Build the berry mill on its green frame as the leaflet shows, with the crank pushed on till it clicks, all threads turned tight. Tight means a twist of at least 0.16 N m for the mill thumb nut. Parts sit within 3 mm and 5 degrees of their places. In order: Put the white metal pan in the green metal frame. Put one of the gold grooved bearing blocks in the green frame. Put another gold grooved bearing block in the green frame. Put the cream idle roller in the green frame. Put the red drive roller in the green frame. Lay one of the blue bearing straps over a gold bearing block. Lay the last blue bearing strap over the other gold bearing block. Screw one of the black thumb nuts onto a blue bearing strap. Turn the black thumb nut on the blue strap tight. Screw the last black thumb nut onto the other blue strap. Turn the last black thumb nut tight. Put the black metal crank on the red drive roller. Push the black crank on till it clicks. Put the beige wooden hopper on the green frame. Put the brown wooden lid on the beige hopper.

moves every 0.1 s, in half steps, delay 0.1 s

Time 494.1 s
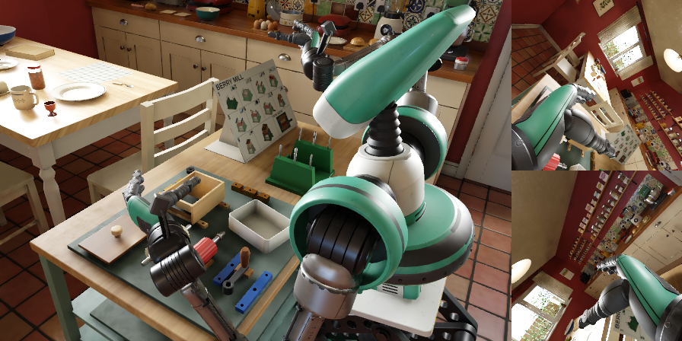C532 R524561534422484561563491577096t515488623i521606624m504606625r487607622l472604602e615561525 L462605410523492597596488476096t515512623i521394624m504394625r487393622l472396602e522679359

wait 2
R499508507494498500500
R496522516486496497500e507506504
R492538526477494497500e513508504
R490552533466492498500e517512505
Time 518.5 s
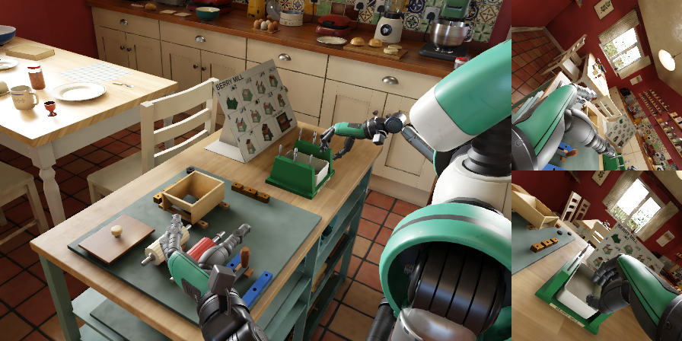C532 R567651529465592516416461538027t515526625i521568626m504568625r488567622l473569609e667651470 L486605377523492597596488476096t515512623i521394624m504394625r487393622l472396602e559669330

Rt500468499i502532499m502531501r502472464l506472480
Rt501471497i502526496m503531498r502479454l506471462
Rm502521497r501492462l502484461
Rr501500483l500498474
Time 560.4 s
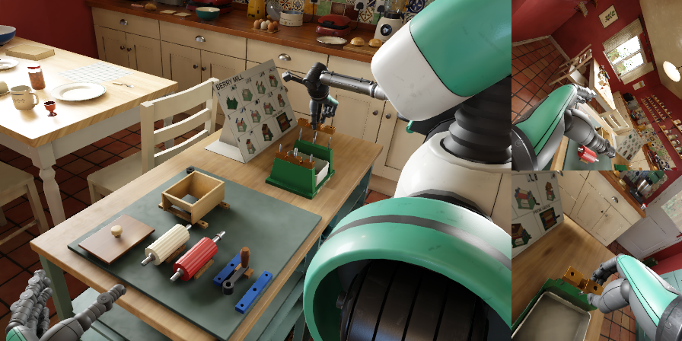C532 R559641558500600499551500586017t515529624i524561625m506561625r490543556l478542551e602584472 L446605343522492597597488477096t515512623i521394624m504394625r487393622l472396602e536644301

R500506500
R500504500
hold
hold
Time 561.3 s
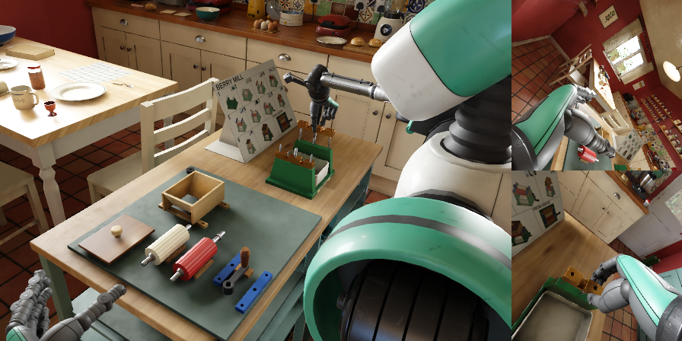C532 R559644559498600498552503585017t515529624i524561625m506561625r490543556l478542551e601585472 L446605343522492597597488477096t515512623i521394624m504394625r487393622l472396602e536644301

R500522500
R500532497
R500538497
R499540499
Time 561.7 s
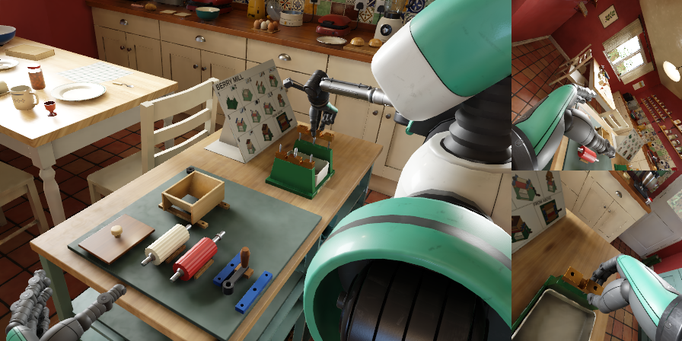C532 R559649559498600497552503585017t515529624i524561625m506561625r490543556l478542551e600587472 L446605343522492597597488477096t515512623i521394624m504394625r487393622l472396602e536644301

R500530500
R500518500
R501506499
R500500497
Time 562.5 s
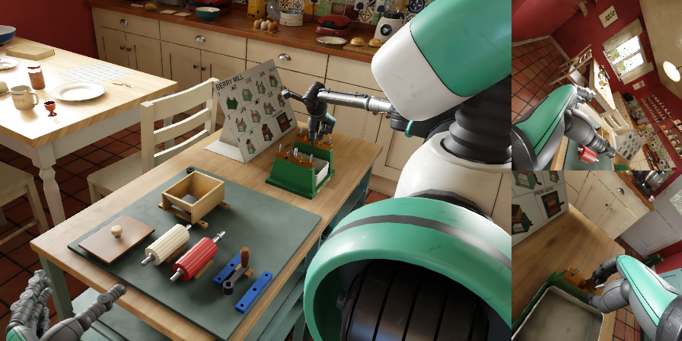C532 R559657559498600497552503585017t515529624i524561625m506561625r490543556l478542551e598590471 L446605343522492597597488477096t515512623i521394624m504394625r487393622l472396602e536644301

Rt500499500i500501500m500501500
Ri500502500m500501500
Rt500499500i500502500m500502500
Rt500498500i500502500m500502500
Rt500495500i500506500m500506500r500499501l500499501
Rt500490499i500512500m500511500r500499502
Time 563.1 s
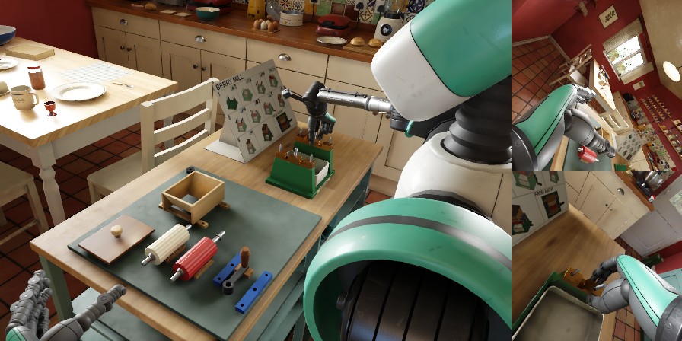C532 R558656559498600497552503585023t515526625i524564625m506564625r490543556l478542551e598590471 L446605343522492597597488477096t515512623i521394624m504394625r487393622l472396602e536644301

Rt500486500i500516500m500516500r500499505l501498505
Rt500484500i500518500m500518500r500499504l501499504
Rt500486500i499515500m500515500r500499507l501499506
Rl500499504
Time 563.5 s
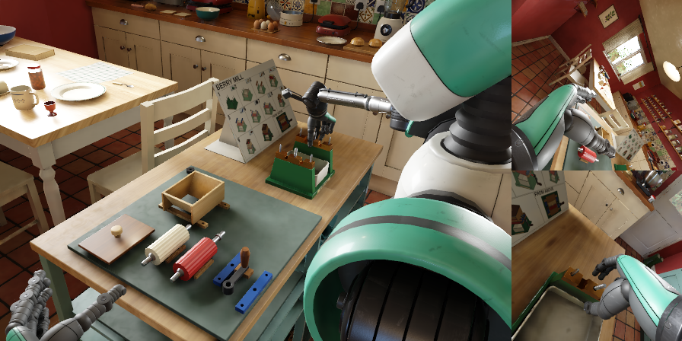C532 R559656559498600497552503585062t515508625i524585626m506585625r490541561l479540556e598590471 L446605343522492597597488477096t515512623i521394624m504394625r487393622l472396602e536644301

Rt500496500r500499505l500499504
Ri500501500r500500502
Rm500501500
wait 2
R500496500
R500486500
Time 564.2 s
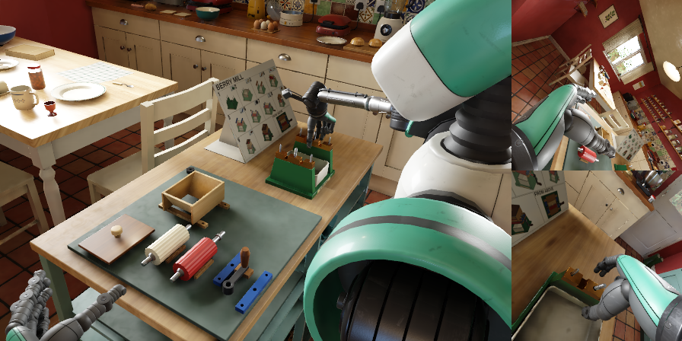C532 R559656559498600497552503585070t515504625i523589625m506589625r490540566l478539560e598590471 L446605343522492597597488477096t515512623i521394624m504394625r487393622l472396602e536644301

R501466499
R501444499
R506432494
R508430491
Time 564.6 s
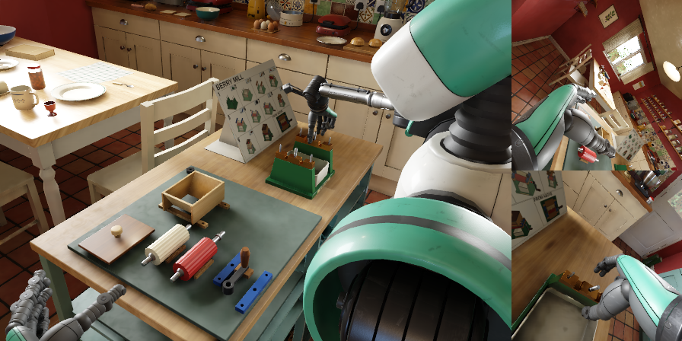C532 R559648558498600498552503585070t515504625i523589625m506589625r490540566l478539560e602586472 L446605343522492597597488477096t515512623i521394624m504394625r487393622l472396602e536644301

R500448489
R481470485
R454484478500498500500e486494503
R430488471500494500500
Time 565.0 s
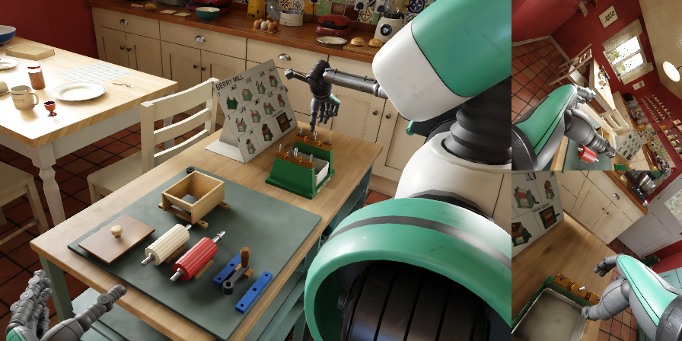C532 R558639556498600498552503585070t515504625i523589625m506589625r490540566l478539560e604584472 L446605343522492597597488477096t515512623i521394624m504394625r487393622l472396602e536644301

R410486460500490500500
R400484453501488501500
R395482450503486500500
R396484449503484500500
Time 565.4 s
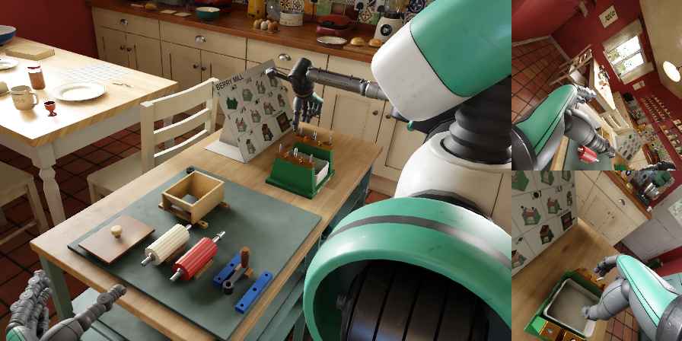C532 R541636548497600498546503588070t515504625i523589625m506589625r490540566l478539560e598584473 L446605343522492597597488477096t515512623i521394624m504394625r487393622l472396602e536644301

R395490445503480500500
R400494442503478500500
R402496437504476501500e462504496
R405498435503474503500e462502496
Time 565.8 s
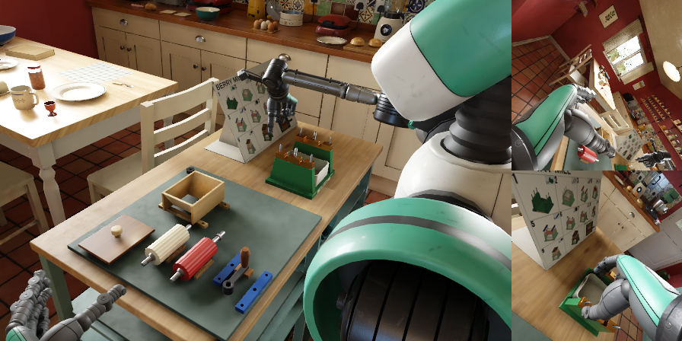C532 R520634537498600500534501594070t515504625i523589625m506589625r490540566l478539560e588587472 L446605343522492597597488477096t515512623i521394624m504394625r487393622l472396602e536644301

R406498430504472501500e465506493
R410498426506470503500e465508493
R414500422506468503500
R418500417504466501500
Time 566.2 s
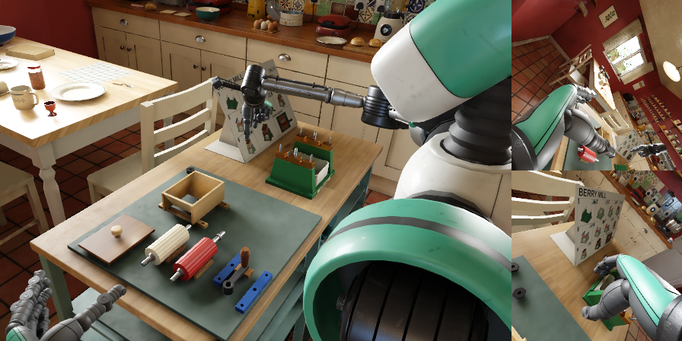C532 R500634523496600503515497599070t515504625i523589625m506589625r490540566l478539560e580588471 L446605343522492597597488477096t515512623i521394624m504394625r487393622l472396602e536644301

R424504412504464501500
R428506407506462503500
R432512406506462503500e483510492
R438518403506462503500e483510492
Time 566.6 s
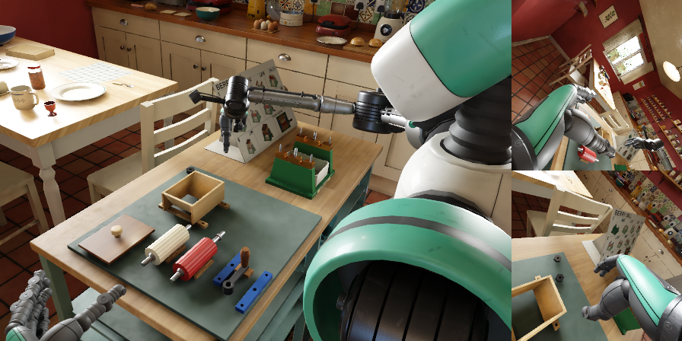C532 R482635502493600506486493599070t515504625i523589625m506589625r490540566l478539560e574591468 L446605343522492597597488477096t515512623i521394624m504394625r487393622l472396602e536644301

R445524404506460503500e486514492
R449530403507460501500e486518489
R454536404507460501500e484520487
R456538401506460503500e484520487
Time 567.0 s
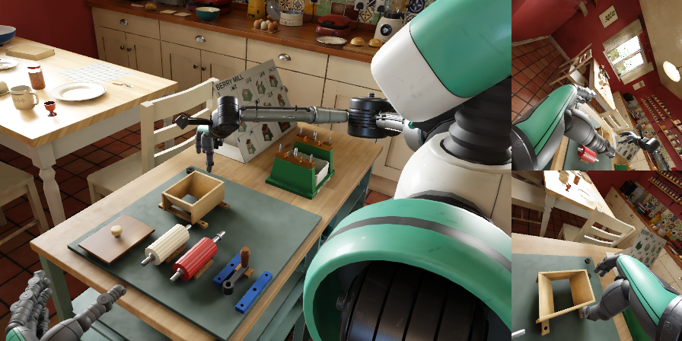C532 R472639485491599508462489592070t515504625i523589625m506589625r490540566l478539560e571593467 L446605343522492597597488477096t515512623i521394624m504394625r487393622l472396602e536644301

R461544403506460503500
R464548403506460503500
R465554407506462503500
R468556407506462503500
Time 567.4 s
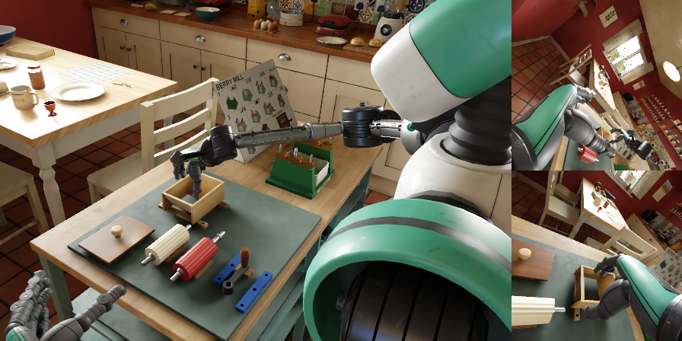C532 R463648464487599510438484577070t515504625i523589625m506589625r490540566l478539560e568598464 L446605343522492597597488477096t515512623i521394624m504394625r487393622l472396602e536644301

R471554413506464503500e480520480
R475550422504466501500
R481536445504476501500
R490524465501484501500
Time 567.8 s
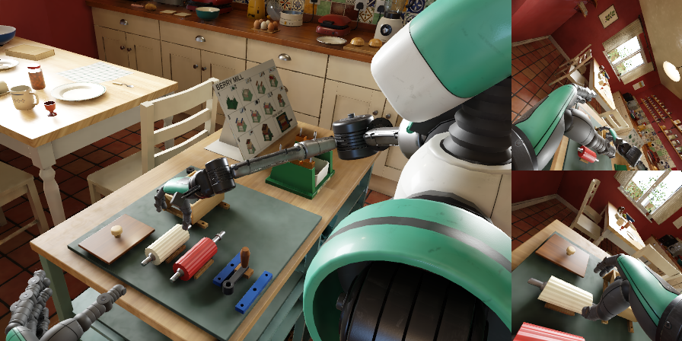C532 R456659446483598510420480557070t515504625i523589625m506589625r490540566l478539560e563603459 L446605343522492597597488477096t515512623i521394624m504394625r487393622l472396602e536644301

R496510484501492501500
hold
hold
hold
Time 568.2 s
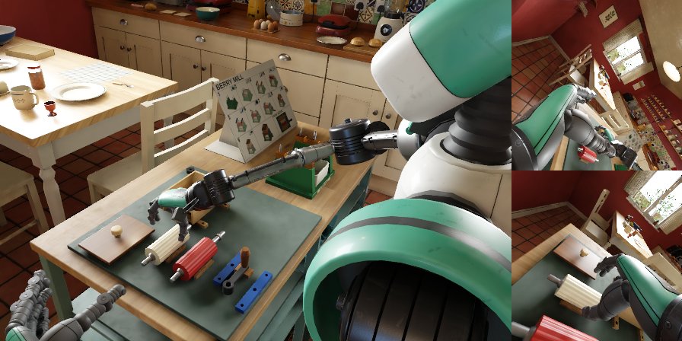C532 R455663441482598510416479551070t515504625i523589625m506589625r490540566l478539560e562604458 L446605343522492597597488477096t515512623i521394624m504394625r487393622l472396602e536644301

R500500500
hold
R500502500
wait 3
R500508500
R500518500499500499500
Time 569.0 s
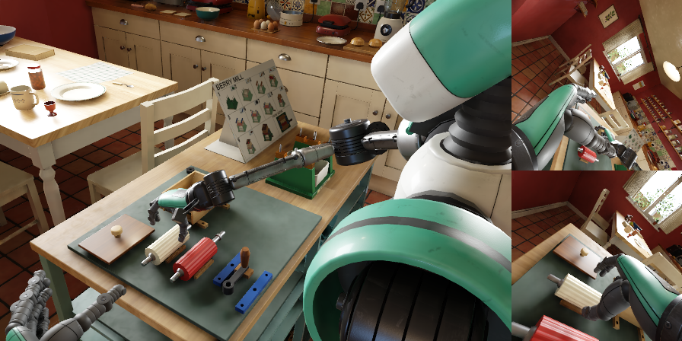C532 R455663441482598510416479551070t515504625i523589625m506589625r490540566l478539560e562605458 L446605343522492597597488477096t515512623i521394624m504394625r487393622l472396602e536644301

R499530501
R496536501500500497500
R496540501
R496536501
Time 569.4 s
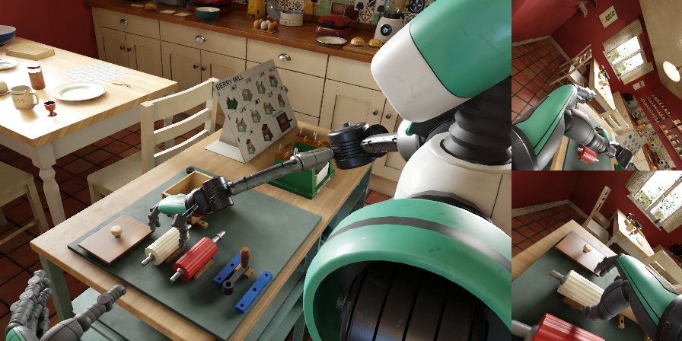C532 R455669442483598509416481551070t515504625i523589625m506589625r490540566l478539560e561607456 L446605343522492597597488477096t515512623i521394624m504394625r487393622l472396602e536644301

R497528503
R497518503
R499510501
R500504500
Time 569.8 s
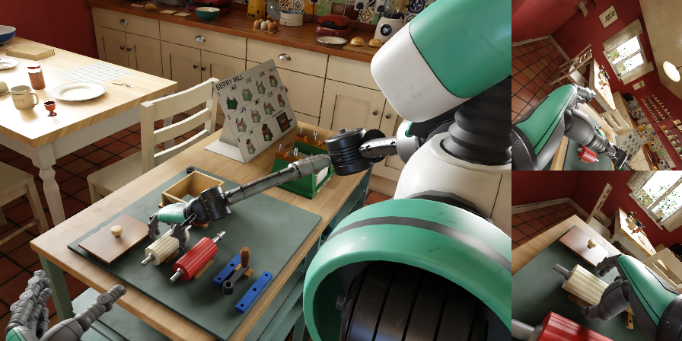C532 R454675442483598509416481551070t515504625i523589625m506589625r490540566l478539560e560609454 L446605343522492597597488477096t515512623i521394624m504394625r487393622l472396602e536644301

hold
hold
Rt500502500i500498500m500497500
Rt500504500i500495500m500495500
Rm500495500
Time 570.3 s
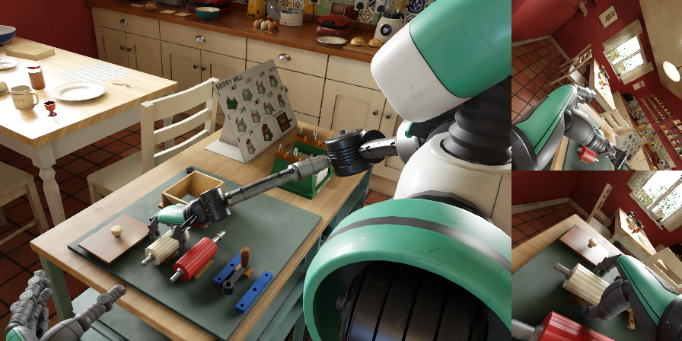C532 R454675442483598509416481551068t515505625i523588625m506588625r490540566l478539560e560609453 L446605343522492597597488477096t515512623i521394624m504394625r487393622l472396602e536644301

Rt500504500i500495500m500495500
Rt500504500i500495500m500495500
Ri500495500m500495500
Rt500504500i500495500m500495500
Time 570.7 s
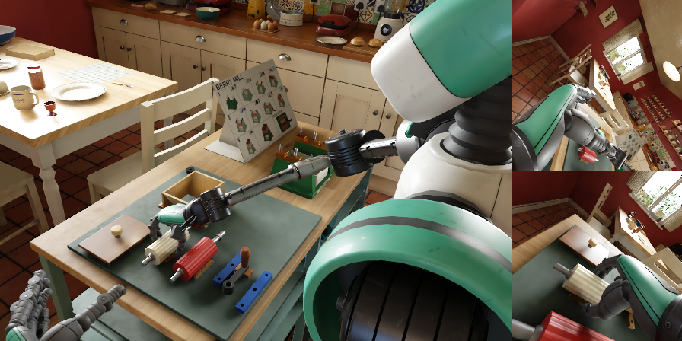C532 R454675442483598509416481551057t515510625i523582625m506581625r490540566l478539560e560609453 L446605343522492597597488477096t515512623i521394624m504394625r487393622l472396602e536644301

Rt500504500i500495500m500495500
Rt500504500i500495500m500495500
Rt500504500i500495500m500495500
Rt500499500i500495500m499500500
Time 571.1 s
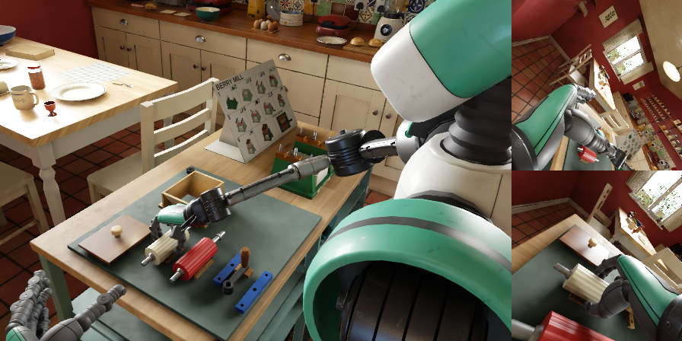C532 R454675442483598509416481551048t515513625i523576626m506576625r490540566l478539560e560609453 L446605343522492597597488477096t515512623i521394624m504394625r487393622l472396602e536644301

Rt501512499i500495499m500495499r500500499l500500499
Rt502526495i499490498m500490497r500500497l501500497
Rt503537490i498485496m500484495
R500498500t503534491i498484496r500500497l501501497
R500486500t503535490i498481495m499482494r500500497l501501497e499488507
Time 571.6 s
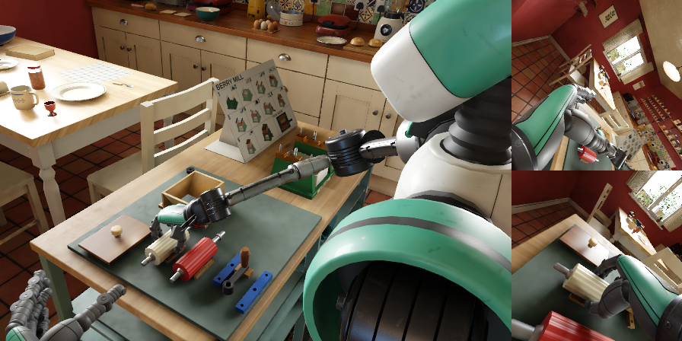C532 R454675442483598509416481551044t515516624i523575625m507575625r490540563l479539557e560609453 L446605343522492597597488477096t515512623i521394624m504394625r487393622l472396602e536644301

R500470500
R497444500r500500497l500500498
R499428499
R501432499r500501497l500500498
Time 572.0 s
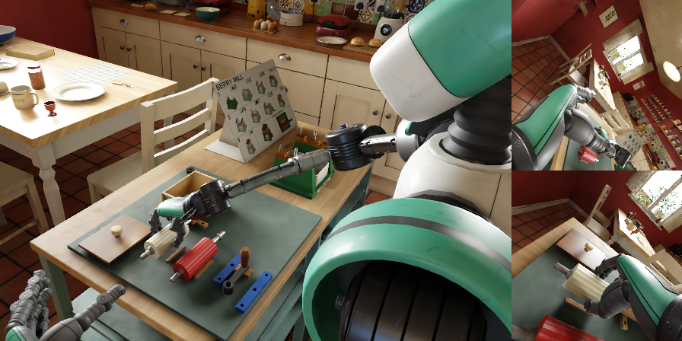C532 R454666442483598509416481551044t515515625i523574625m506574625r491540559l479540554e561606456 L446605343522492597597488477096t515512623i521394624m504394625r487393622l472396602e536644301

R501452499
R501478499
Rt502535490r499501498l500501499
R500496500
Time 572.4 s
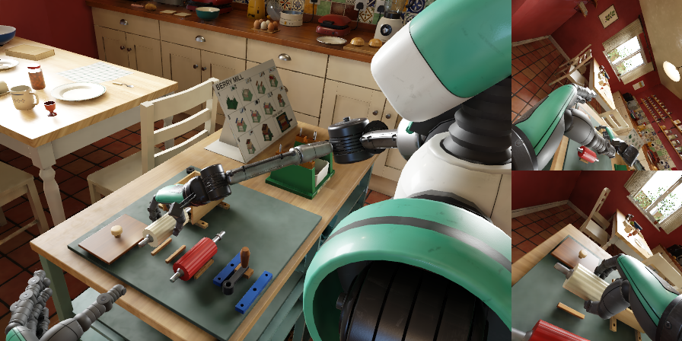C532 R454661442483598509416481551044t515515625i523574625m506574625r491541557l479540552e561604457 L446605343522492597597488477096t515512623i521394624m504394625r487393622l472396602e536644301

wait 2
Rr500501499l500501499
R501492504
R500484514501500501500
R500466531501500504500
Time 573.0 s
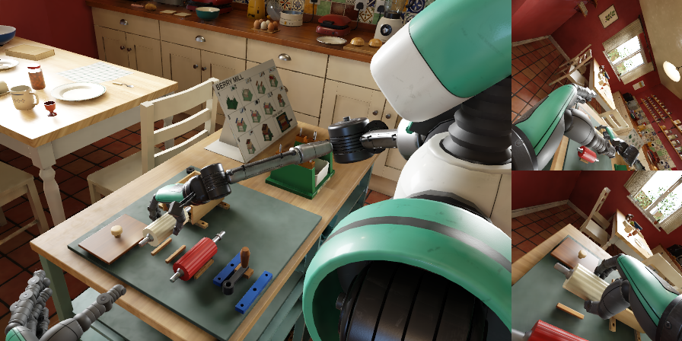C532 R454660443483598509416481551044t515515625i523574625m506574625r490543556l478542551e561604458 L446605343522492597597488477096t515512623i521394624m504394625r487393622l472396602e536644301

R502448549504498507500e520472525
R504434568504500510500e529464531
R505428581506500511500e533464532
R507428588506500511500e536468529
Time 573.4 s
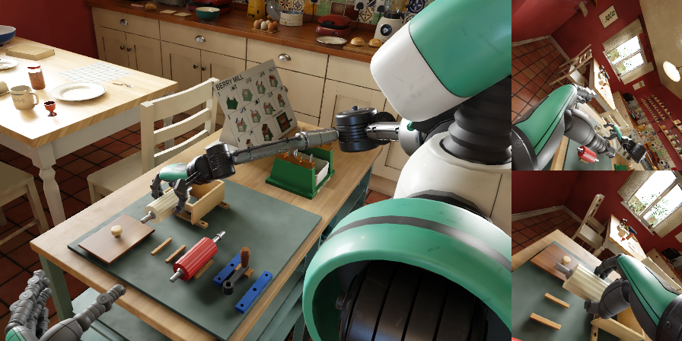C532 R454649454478597512417475550044t515515625i523574625m506574625r490543556l478542551e565599462 L446605343522492597597488477096t515512623i521394624m504394625r487393622l472396602e536644301

R507432590507500513500e537470525
R508436595507500513500
R512446599510500513500
R518458604509500514500
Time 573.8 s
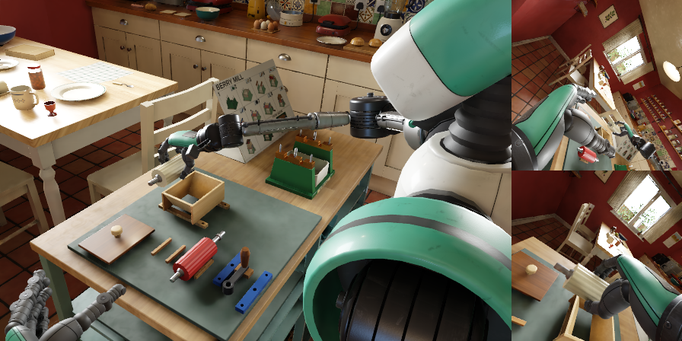C532 R455636474469594517420465548044t515515625i523574625m506574625r490543556l478542551e573592467 L446605343522492597597488477096t515512623i521394624m504394625r487393622l472396602e536644301

R522470606509500514500
R528482609509500514500
R534492606509500514500e538492509
R544496604509500514500e541494509
